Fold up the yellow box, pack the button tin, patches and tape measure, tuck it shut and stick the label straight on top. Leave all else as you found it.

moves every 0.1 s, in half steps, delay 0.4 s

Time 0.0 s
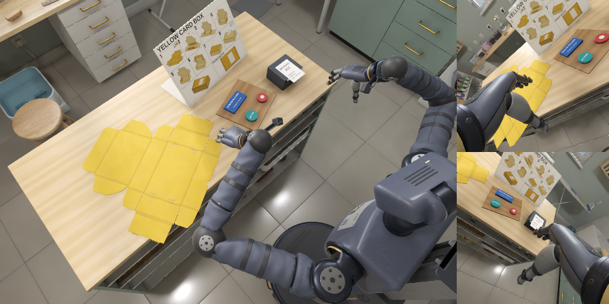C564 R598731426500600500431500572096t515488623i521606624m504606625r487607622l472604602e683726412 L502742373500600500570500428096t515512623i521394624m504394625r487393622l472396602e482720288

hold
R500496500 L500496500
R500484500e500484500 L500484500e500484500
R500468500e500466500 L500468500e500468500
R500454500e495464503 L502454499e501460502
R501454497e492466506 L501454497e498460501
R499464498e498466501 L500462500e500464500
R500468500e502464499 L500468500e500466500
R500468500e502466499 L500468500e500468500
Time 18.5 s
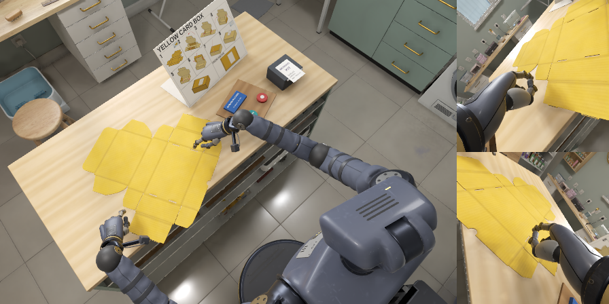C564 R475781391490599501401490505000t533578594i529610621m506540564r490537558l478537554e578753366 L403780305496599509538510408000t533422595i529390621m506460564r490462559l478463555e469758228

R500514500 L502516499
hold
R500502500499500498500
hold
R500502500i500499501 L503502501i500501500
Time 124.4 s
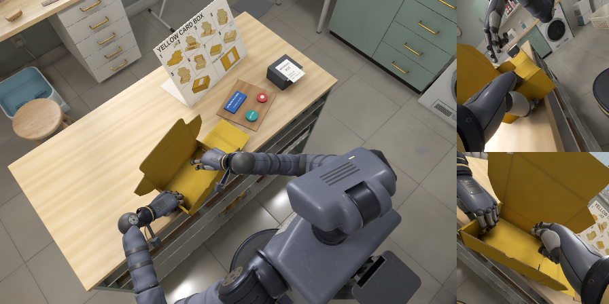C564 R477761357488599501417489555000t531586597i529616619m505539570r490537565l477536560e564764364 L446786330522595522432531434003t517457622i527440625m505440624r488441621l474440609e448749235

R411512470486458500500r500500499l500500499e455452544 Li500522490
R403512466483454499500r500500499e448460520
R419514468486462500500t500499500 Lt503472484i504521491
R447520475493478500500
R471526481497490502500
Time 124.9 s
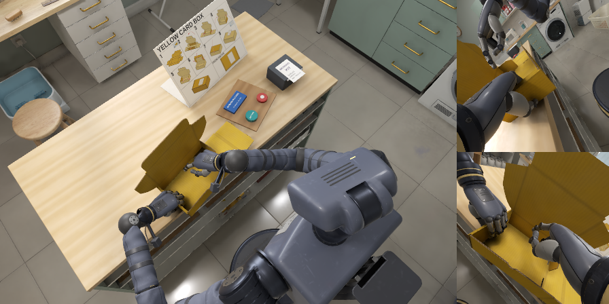C564 R465762352489599493408493538000t532579594i529610621m505540564r490537560l478537555e558757371 L447786330522595521432531434003t513457621i516439625m504440624r488441621l473440609e448749235

R482526483 Lt503472485i501523490l500501500
R490520488
hold
hold
Li504522490l499502500
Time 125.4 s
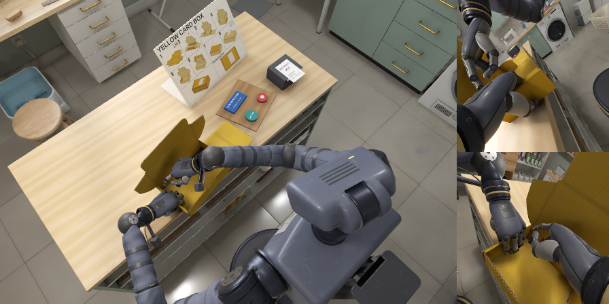C564 R452768345492598484402495520000t532578594i529610621m505540564r490537559l478537554e550754369 L446786330522595522432531434003t514457621i518439625m505440624r488441621l473440609e448749235

R500502500
R500502500503498501500 L503506498498502501500
R501500502507494503500 L504506495497506502500i495524488l499500500
R502498503509490503500 L504506492495508503500
R504500502509490503500 L504508492495510503500
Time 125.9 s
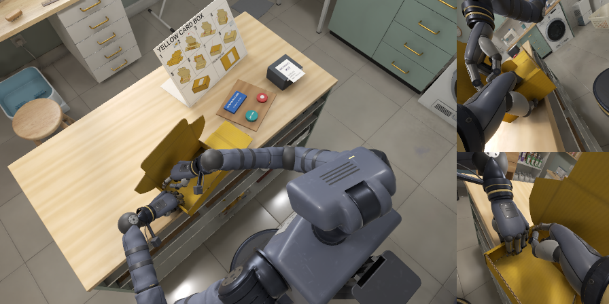C564 R451769344491598484402495520000t532578594i529610621m505540564r490537559l478537554e550755368 L446786330522595522432531434003t516458622i525440625m505440624r488441621l472441610e448749235

R504500502509490503500 L503508493495510503500m500510496l501501499
R501500502509490503500 L504508492492510503500
R501498502509490503500 L504508492493510504500
R503500501509490503500 L504508492493508504500
R503500501509490503500 L504510492495508503500
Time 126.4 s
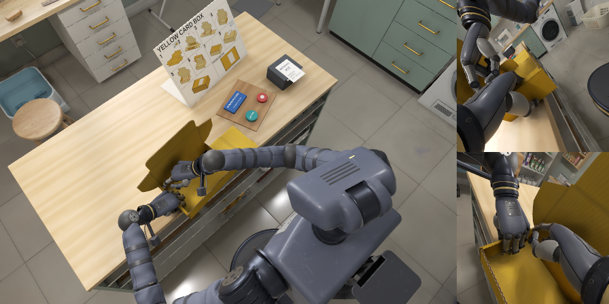C564 R452769345489599491401491512000t532578594i529610621m505540564r490537559l478537554e552754370 L447786329520597517426526438003t516457621i523439625m505440624r488441621l472440609e447748236

R504500502509490503500 L503510491495510503500
R501500502507492503500 L503510491494508502500
hold
hold
hold
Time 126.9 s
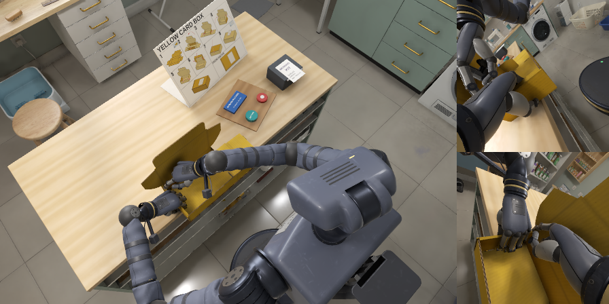C564 R453769346487599499401487501000t532578594i529610621m505540564r490537559l478537554e553753372 L448786328517598511420520443003t516457621i523439625m505440624r488441621l473440609e445747238

R500500500
Lt500472485i497525488m500510495l502501500
hold
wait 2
R501508497500502500500
R501516497500504500500
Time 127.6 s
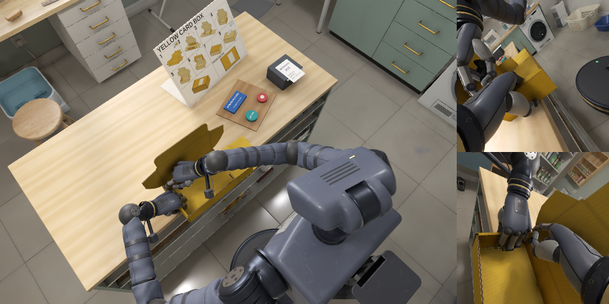C564 R453769346486599500401486500000t532578594i529610621m505540564r490537559l478537554e553753373 L448786327517598509420519444003t515457621i521439625m504440624r488441621l474440609e445747239

R501518497 L501512497i499524488l500501500
R500516500 L501516497
R500516500 L501518497
R498520501 L501520497
R499522503i499498501 L501524497
R499524503 L501526497
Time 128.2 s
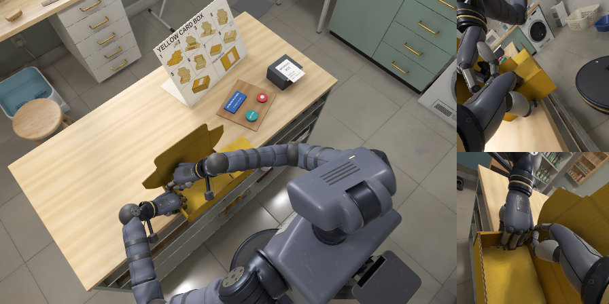C564 R453772345486599500401486501000t532578594i529610621m505540564r490537559l478537554e555755372 L448786327517598509420519444003t515457621i520439625m504440624r488441621l473440609e445747239

R499522503 Lt505470483i500520492m500509496l500502499
Ri499494503
Ri499493503
hold
Ri498491504
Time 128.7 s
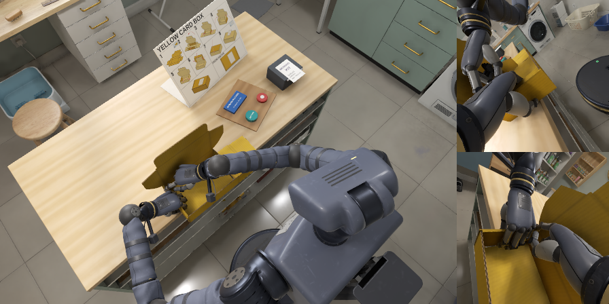C564 R453773345483599500401483501000t532578594i530615619m505540564r490537559l478537554e556756371 L448786327517598510420519444003t515457621i520439625m504440624r488441621l473440609e445747239

Ri498490504
R499514506
R499502506i498489504
R499490506i498488504
R500486507i497487504
R504488509i497488504
R502498506i499492502 L502526496
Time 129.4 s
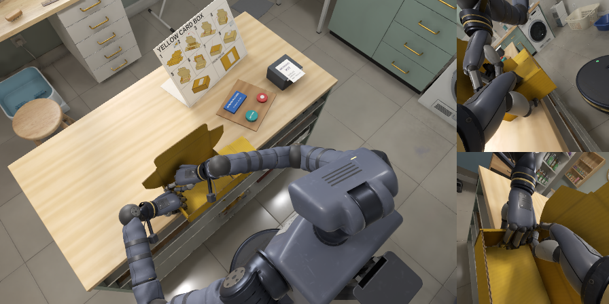C564 R453773345483599500402483501000t532578594i530615619m505540564r490537559l478537554e556756371 L448786327517598510420519444003t516457621i522439625m504440624r488441621l473440609e445747239

R499510503i501504499
R498516501i502509498 L502528496
R498516501 L502530496
R500518500i501504499 L502532496
R500518500 L503534498
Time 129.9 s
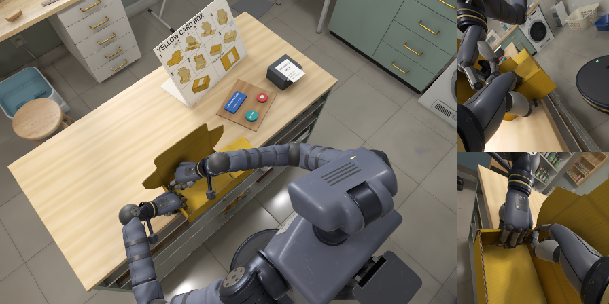C564 R454771346485599500401485501000t532578594i527600624m505540564r490537559l478537554e556755372 L448786327517598510419519444003t516456621i522439625m504440624r488441621l473440609e445747239

R500518500i501502499 L503536498
R498518501i501502499 L502538496
Ri501502498
Ri501502499
R495504503i501502499
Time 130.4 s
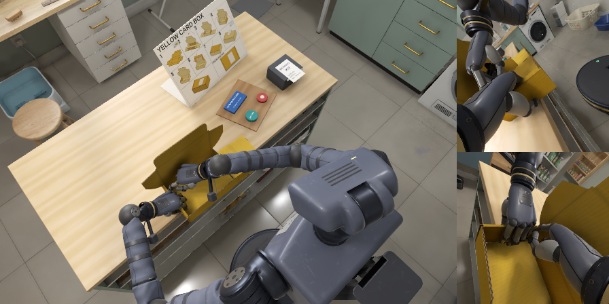C564 R455775346486599500401486501000t532578594i528608622m505540564r490537559l478537554e558757371 L448786327517598510420520444002t516456621i522439625m504440624r488441621l473440609e445747239

hold
hold
hold
hold
R493504504
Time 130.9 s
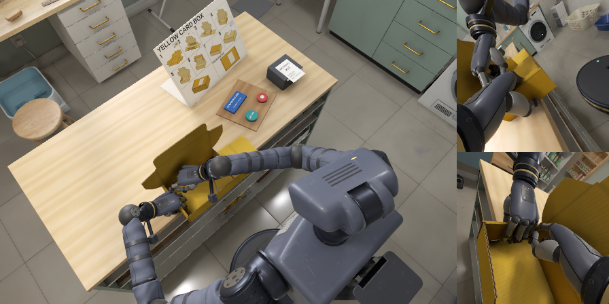C564 R455777346486599500401486501000t532578594i529610621m505540564r490537559l478537554e558757371 L448787327517598511420520444002t517456621i522438625m504440624r488441621l473440609e445747239

R492506506
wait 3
R519494511499502498500 L503530498497500499500
R542482520499504498500i501502500 L502524499
R554474520501506497500i500500501 L502516499497500499500
R553470508499508496500i499499501 L501512502500500500500
